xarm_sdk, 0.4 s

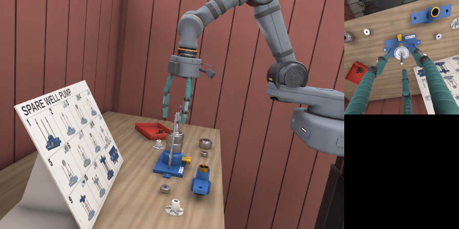R 551 54 182, 0 0 -100, -50 87 0, 72. Base. Camera 461 1018 410, 11 -97 -23, -98 -14 13
arm.set_servo_cartesian([551.0, 54.2, 181.6, -179.9, 0.2, -150.0])
arm.set_gripper_position(476)
base.move(0.0, 0.0, 0.0)

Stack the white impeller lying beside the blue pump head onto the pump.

arm.set_servo_cartesian([543.8, 93.1, 246.7, -180.0, -0.2, -150.0])
arm.set_gripper_position(263)
